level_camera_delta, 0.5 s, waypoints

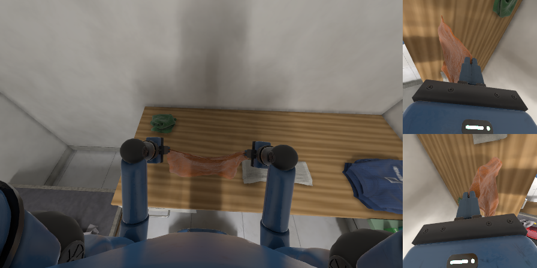R 202 613 336, -16 84 52, -10 51 -85, 3. L -154 613 354, 22 84 50, 0 -51 86, 4. Base. Head 3 54. Camera 1758, 0 81 58, 100 0 0

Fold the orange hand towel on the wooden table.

R500500500500500500499 L500500500500500500502 B500500500 E500500
